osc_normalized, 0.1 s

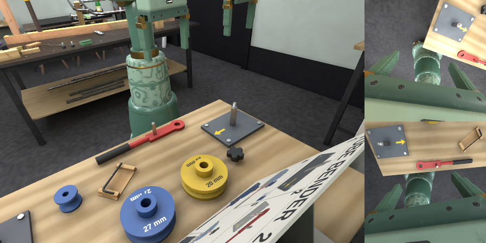R 376 -167 1100, 0 0 -100, 0 -100 0, 110. L 396 113 1104, 0 0 -100, 0 -100 0, 110. Base. Camera 799 -498 1252, -62 53 -58, 68 73 -6

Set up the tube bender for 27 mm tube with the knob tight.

[0.000, 0.002, 0.000, 0.000, 0.000, 0.000, -1.00, 0.000, 0.000, 0.000, 0.000, 0.000, 0.000, -1.00, 0.034, 0.142, 0.024]
